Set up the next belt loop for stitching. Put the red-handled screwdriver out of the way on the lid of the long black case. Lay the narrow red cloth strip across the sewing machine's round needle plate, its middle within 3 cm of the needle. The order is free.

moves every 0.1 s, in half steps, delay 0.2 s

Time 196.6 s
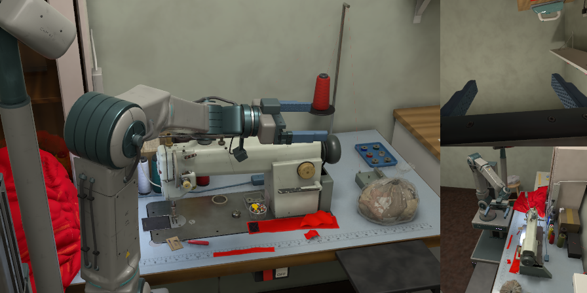C530 R549641515599507514486493599110e456603433

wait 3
R500502500e499488506
Re500480510
Re501474514
Re501472514
Re500468518
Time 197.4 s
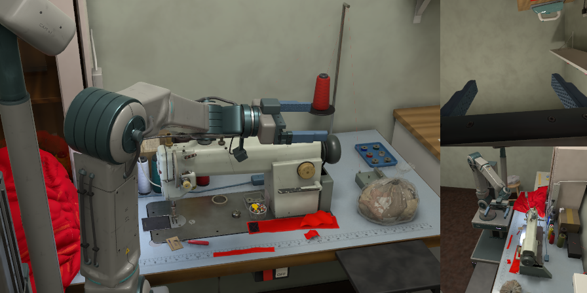C530 R549641515599507514486493599110e456600435

Re500466520
R500502500e501462524
Re500460529
Re501458531
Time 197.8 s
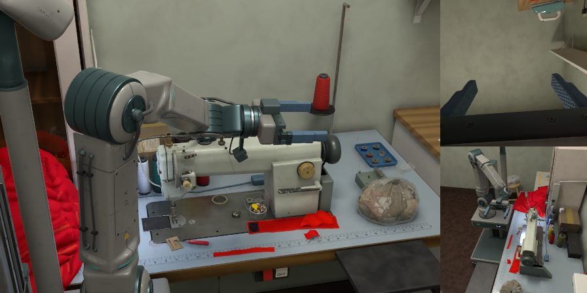C530 R549641515599507514486493599110e456593439

Re501458533
Re501460534
Re501462534
Re501462534
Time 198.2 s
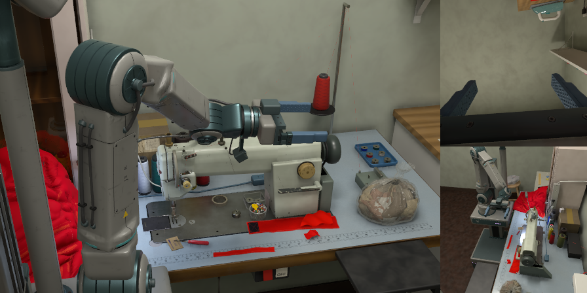C530 R549641515599507514486493599110e457584446

Re502462536
Re500464539
Re500466539
Re501470534
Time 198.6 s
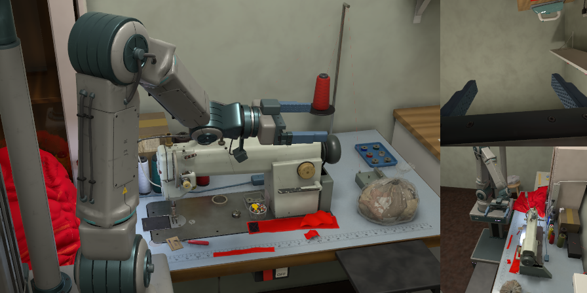C530 R549641515599507514486493599110e457576454

Re502476528
Re501482524
R502498500e502484518
Re501488512
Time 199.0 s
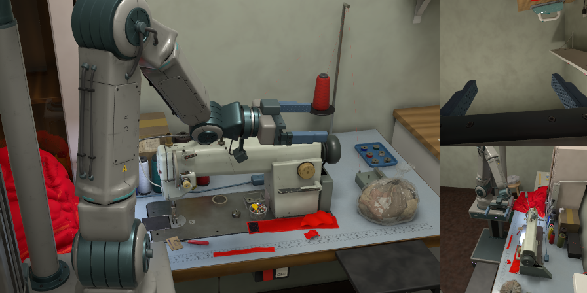C530 R549641515599507514486493599110e457570461

hold
hold
hold
hold
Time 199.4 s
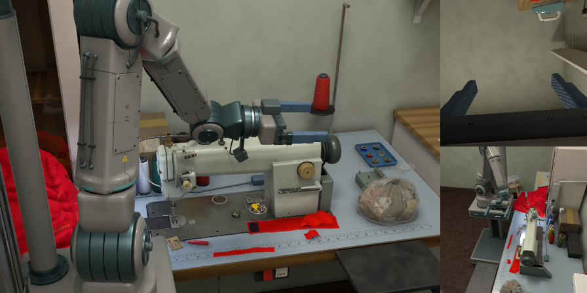C530 R549641515599507514486493599110e457569463

R500500500500500502496
R497510503505498511500
R491522504509496523492
R487536507516496533500
R484548512520494543491
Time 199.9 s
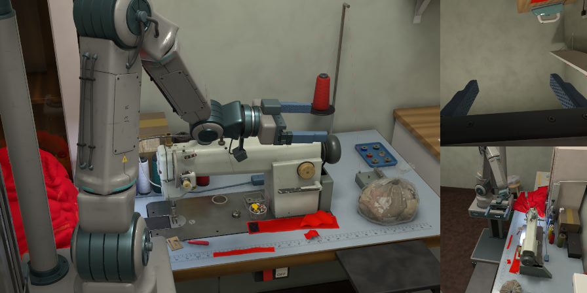C530 R548644516598515516486489598098e457568460

R479554517521494551500
R475554516522494553491
R475554516522496553500
R475556516522496554491
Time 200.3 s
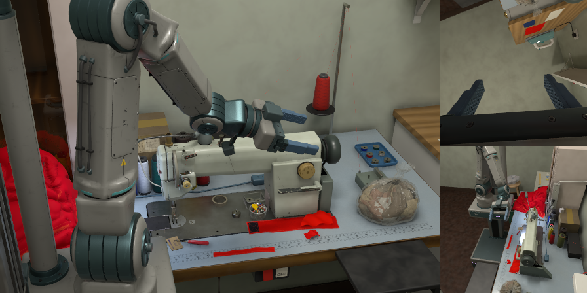C530 R544655519587544524489469594080e458567453

R475558518524498554500
R473556516524500552490
R471558517524500552500
R471556517523500550489
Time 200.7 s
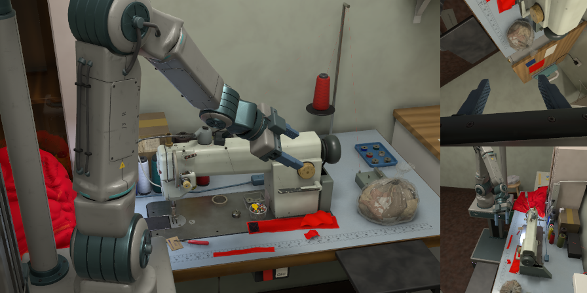C530 R539667522564568535504451587061e459567453

R476546511517502541500e525502521
R483532508513502530500e527502512
R487526505511500524500e523504509
R485524507511500522500
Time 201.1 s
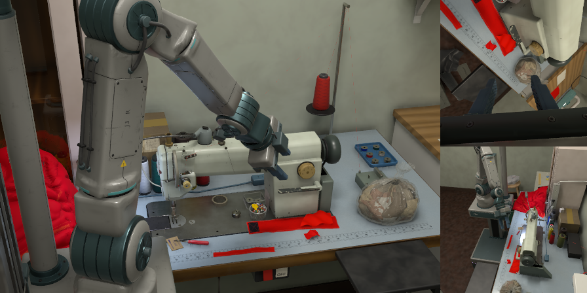C530 R534676525544578544520444580050e463568457

R482530510514502528490
R474544510519504539500
R467556509522512546487
R463560508519522547500
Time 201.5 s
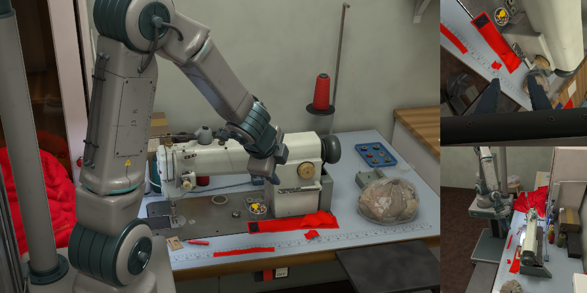C530 R530682527529580552532441574040e468570462

R460562505514530546495
R457566499510534545500
R454568494508536543500
R450566488506536544500
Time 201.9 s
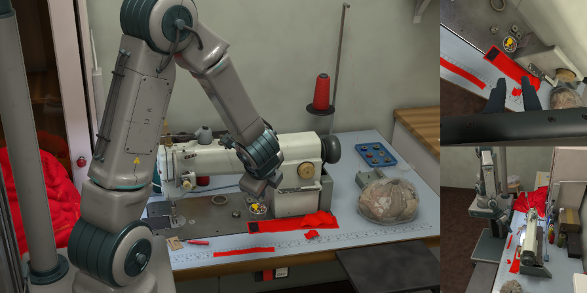C530 R521697528510580560568451555022e477575471

R449564485504536544500
R449564483504534544500
R453562482501532541500e540540544
R459556480500528537500e538540541
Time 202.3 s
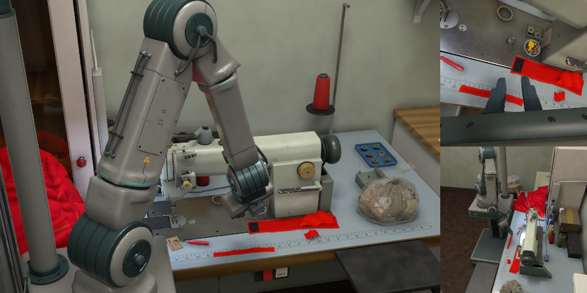C530 R512710526502579561590472534022e485581480

R467546483501522531500
R479534486499516523500
R488522490499510515500
hold
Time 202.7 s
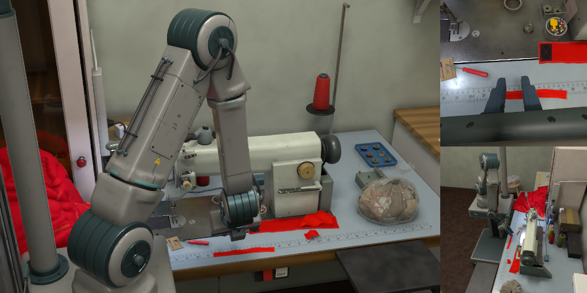C530 R504721523493578562599496516022e492589487

hold
hold
R498506498500498500500
R498522498500494500500
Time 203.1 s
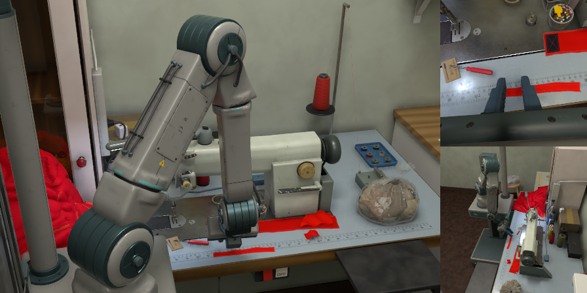C530 R503723522492578562599500513022e494590487

R498532498500492500500
R500534498500492498500
R500526498500494498500
R500520500500496500500
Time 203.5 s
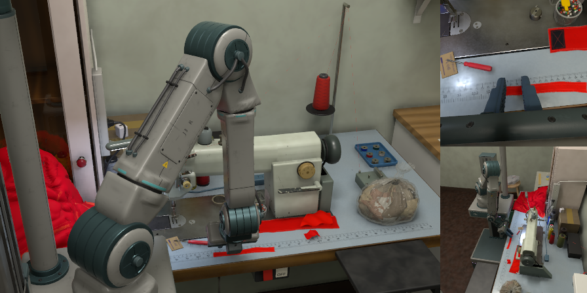C530 R502728521489578562598500518022e498596491

R500512500
R500506500
hold
hold
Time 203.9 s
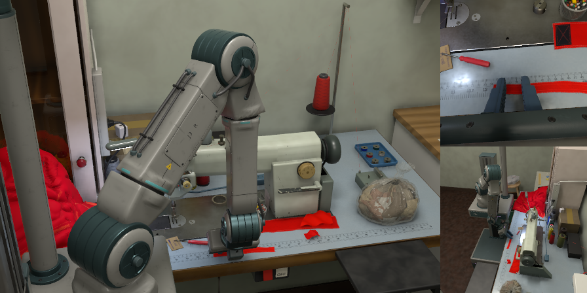C530 R502731521488578562598500519022e500599493

hold
hold
R500504500498500500492
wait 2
R500502500500500500500
R500502500500500500494
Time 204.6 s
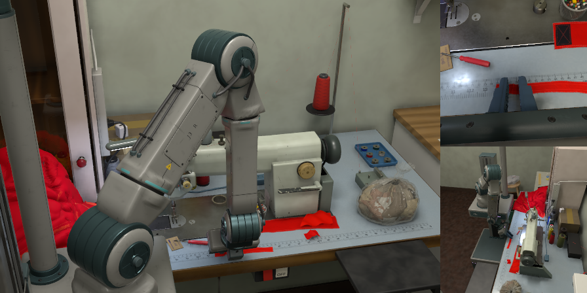C530 R502731521488578561598500519014e500598493

R500504500
hold
hold
R500502500498500500495
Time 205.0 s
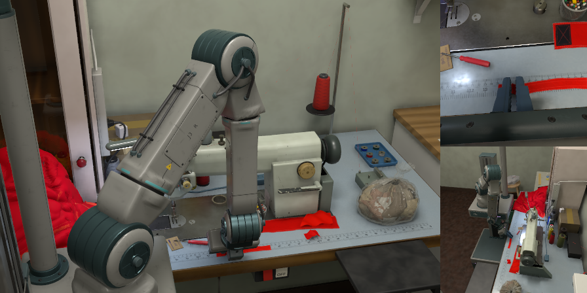C530 R502731521488578562598500520006e500599493

hold
R500504500
hold
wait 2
R493484508500500500500
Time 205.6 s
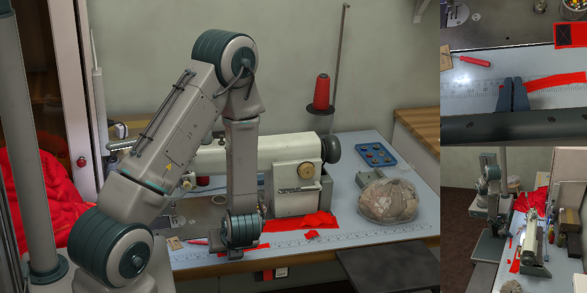C530 R502731521488578561598500520002e500598493

R486468519500498500500
R470470539504492501500
R457482557509488502500
R453496564509486502500
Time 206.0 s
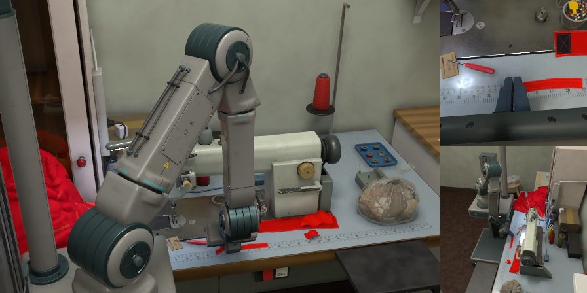C530 R498726527485577562597500523002e496594491

R454504559509484502500
R463506545509488502500e490518529
R474504532507492503500
R485502516
